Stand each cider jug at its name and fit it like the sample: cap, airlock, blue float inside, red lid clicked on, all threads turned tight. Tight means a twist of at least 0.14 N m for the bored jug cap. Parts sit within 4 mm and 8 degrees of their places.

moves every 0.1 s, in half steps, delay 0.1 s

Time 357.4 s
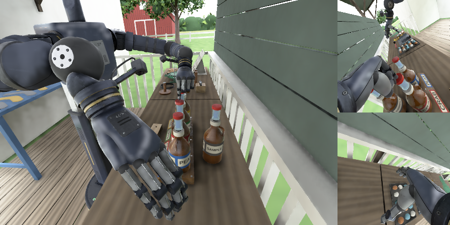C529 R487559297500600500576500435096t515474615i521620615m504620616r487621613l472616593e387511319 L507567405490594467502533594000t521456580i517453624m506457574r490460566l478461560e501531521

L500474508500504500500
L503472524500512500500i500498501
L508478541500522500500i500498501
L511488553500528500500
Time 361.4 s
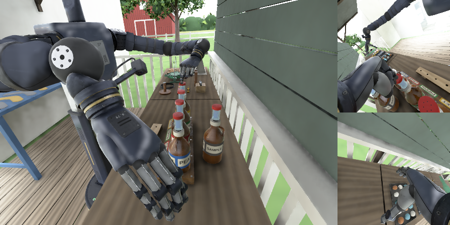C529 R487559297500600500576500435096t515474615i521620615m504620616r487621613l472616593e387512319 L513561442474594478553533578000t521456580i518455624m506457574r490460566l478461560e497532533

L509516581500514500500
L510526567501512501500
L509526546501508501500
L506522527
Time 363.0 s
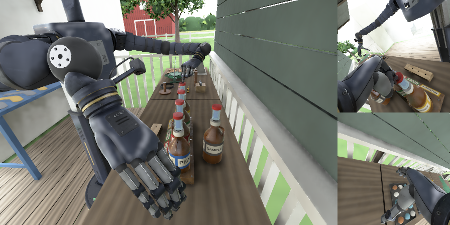C529 R486559297501600500576500435096t515474615i521620615m504620616r487621613l472616593e387512319 L516568464472594481563533570000t521456580i518455624m506457574r490460566l478461560e493533542

L500528500i499495502
L500522500i499495502
L499514499i499494502
L499506499i499496501
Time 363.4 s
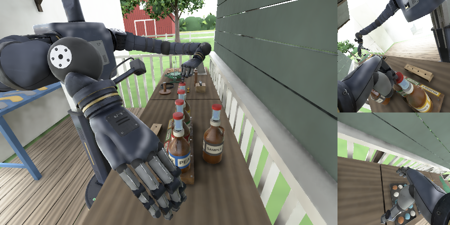C529 R486559297500600500576500435096t515474615i521620615m504620616r487621613l472616593e387512319 L516568464471594481563533570000t521456580i517453624m506457574r490460566l478461560e493533542

L499500499
L497494497
L499494499500500500500i499496501
L500496500i499497501
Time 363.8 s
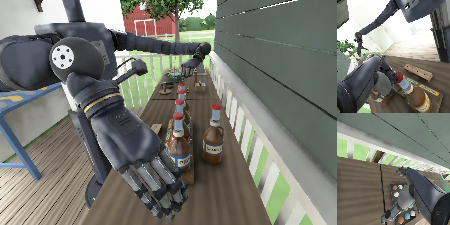C529 R487559297500600500576500435096t515474615i521620615m504620616r487621613l472616593e387512319 L516568464471594482563533571000t521456580i517452624m506457574r490460566l478461560e493533542

Li500499501
Li500501500
hold
L500496500
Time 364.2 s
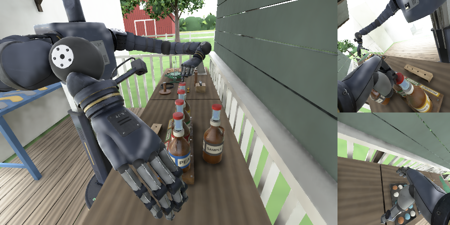C529 R487559297500600500576500435096t515474615i521620615m504620616r487621613l472616593e387512319 L516567464471594482563533571000t521456580i517451625m506457574r490460566l478461560e493532542

L501480501
L505464506
L516450518
L530444532
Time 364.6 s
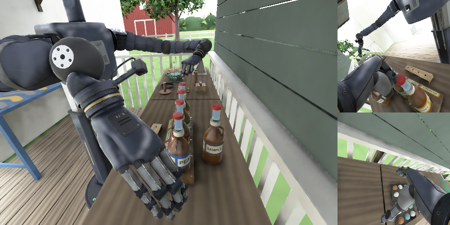C529 R487559297500600500576500435096t515474615i521620615m504620616r487621613l472616593e387512319 L516563464471594482563533571000t521456580i517452624m506457574r490460566l478461560e493531542

L543454544
L553470552e510476491
L556480555e513476485
L553484552
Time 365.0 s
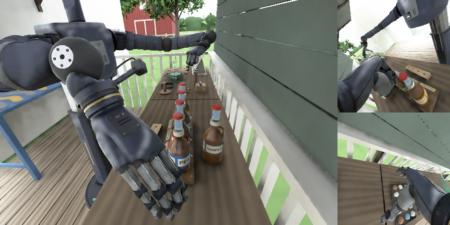C529 R487559297500600500576500435096t515474615i521620615m504620616r487621613l472616593e387512319 L525553473471594482563533571000t521456580i517452624m506457574r490460566l478461560e495526542

L541490541
L527492527
L512496513
hold
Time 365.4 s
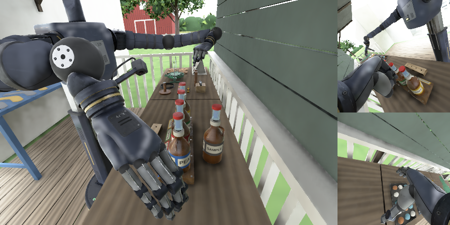C529 R487559297500600500576500435096t515474615i521620615m504620616r487621613l472616593e387512319 L535550483471594482562533571000t521456580i517452624m506457574r490460566l478461560e497523538

L500500500
hold
L500500503500498500500
L491500514501492499500
L482500530503484497500
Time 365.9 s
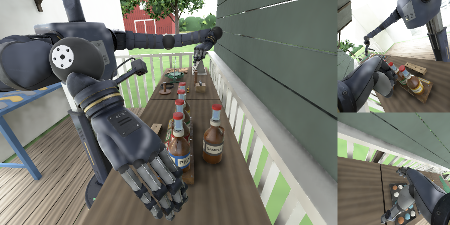C529 R487559297500600500576500435096t515474615i521620615m504620616r487621613l472616593e387512319 L535550483471594482562533571000t521456580i517452624m506457574r490460566l478461560e497523538

L471500548505474493500
L462500559505468493500
L459498565505466493500
L459498565507466493500
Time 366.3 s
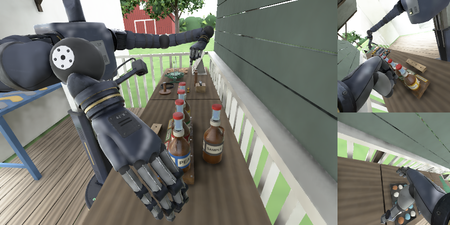C529 R487559297500600500576500435096t515474615i521620615m504620616r487621613l472616593e387512319 L530550492479596480550528582000t521456580i517452624m506457574r490460566l478461560e487523555

L459498562509464495500
L459498562509464495500
L461498563507466496500
L461498563507466496500
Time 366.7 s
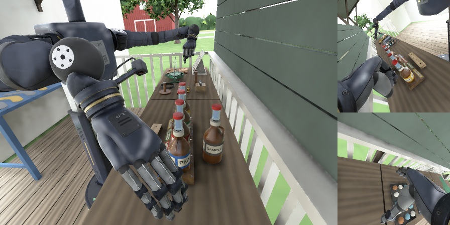C529 R487559297500600500576500435096t515474615i521620615m504620616r487621613l472616593e387512319 L521550507489598482526520594000t521456580i517452624m506457574r490460566l478461560e468517573

L461500563510464496500
L461500563510464496500e407456534
L462498562509466498500
L462498562509466498500
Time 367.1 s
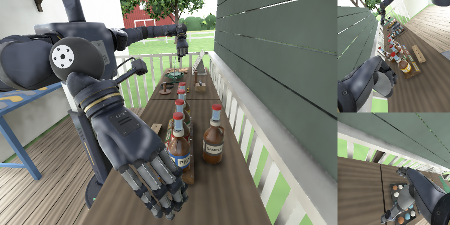C529 R487559297500600500576500435096t515474615i521620615m504620616r487621613l472616593e387512319 L513550521496599487500513599000t521456580i517452624m506457574r490460566l478461560e447506584

L462500562510466499500
L462500562511466500500
L462500562511466500500
L465500557508468500500
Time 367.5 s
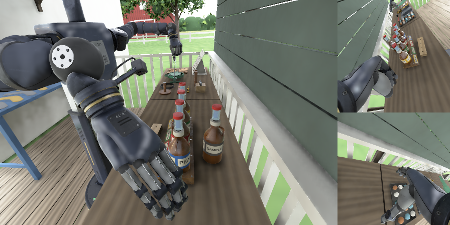C529 R487559297500600500576500435096t515474615i521620615m504620616r487621613l472616593e387512319 L505550535500600494474506596000t521456580i517452624m506457574r490460566l478461560e427498586

L473498544507474502500
L482498530506482500500
L492502515503492500500
L498502504
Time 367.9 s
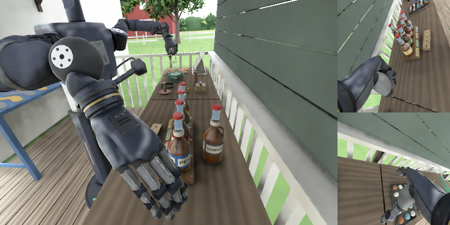C529 R487559297500600500576500435096t515474615i521620615m504620616r487621613l472616593e387512319 L498549546501600500455501589000t521456580i517452624m506457574r490460566l478461560e414492585

hold
hold
hold
hold
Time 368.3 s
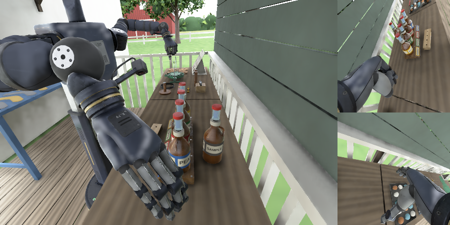C529 R487559297500600500576500435096t515474615i521620615m504620616r487621613l472616593e387512319 L498550546500600500455500589000t521456580i517452624m506457574r490460566l478461560e413492585

hold
hold
hold
hold
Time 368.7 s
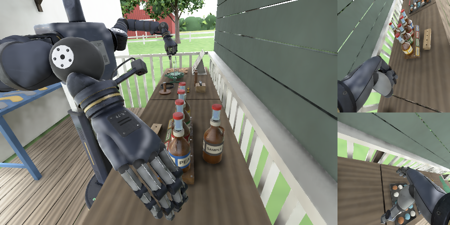C529 R487559297500600500576500435096t515474615i521620615m504620616r487621613l472616593e387512319 L498550546500600500455500589000t521456580i517452624m506457574r490460566l478461560e413492585

hold
hold
hold
hold
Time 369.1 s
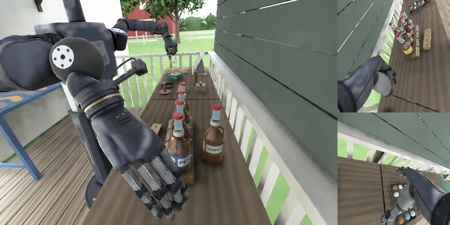C529 R487559297500600500576500435096t515474615i521620615m504620616r487621613l472616593e387512319 L498550546500600500455500589000t521456580i517452624m506457574r490460566l478461560e413492585

done
